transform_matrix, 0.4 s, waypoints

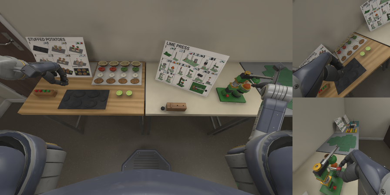R 477 -612 225, 68 -5 -73, -3 -100 3, 2, tips 15 35 124, 16 59 126, 6 45 63, -10 43 56, -22 42 50. L 399 358 334, 0 0 -100, -99 17 0, 0, tips 16 -49 121, 21 -54 126, 6 -47 124, -10 -43 56, -22 -42 51. Base. Head 0 58. Camera 101 0 699, 53 0 -85, 0 -100 0
right matrix: 0.731 -0.031 0.682 0.477 0.001 -0.999 -0.046 -0.612 0.683 0.034 -0.730 0.225; gripper: 0.002; thumb: 0.015 0.035 0.124; index: 0.016 0.059 0.126; middle: 0.006 0.045 0.063; ring: -0.010 0.043 0.056; little: -0.022 0.042 0.050
left matrix: -0.169 -0.986 -0.004 0.399 -0.986 0.169 -0.001 0.358 0.002 0.003 -1.000 0.334; gripper: 0.000; thumb: 0.016 -0.049 0.121; index: 0.021 -0.054 0.126; middle: 0.006 -0.047 0.124; ring: -0.010 -0.043 0.056; little: -0.022 -0.042 0.051
base: 0.000 0.000 0.000
head: 0.001 1.011

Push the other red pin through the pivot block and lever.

right matrix: 0.706 -0.066 0.705 0.479 -0.043 -0.998 -0.051 -0.620 0.707 0.006 -0.708 0.224; gripper: 0.000; thumb: 0.018 0.056 0.116; index: 0.020 0.037 0.116; ring: -0.011 0.043 0.056
left matrix: -0.169 -0.986 -0.004 0.399 -0.986 0.169 -0.002 0.358 0.003 0.003 -1.000 0.334; thumb: 0.019 -0.075 0.107; index: 0.020 -0.036 0.118; middle: 0.004 -0.034 0.116
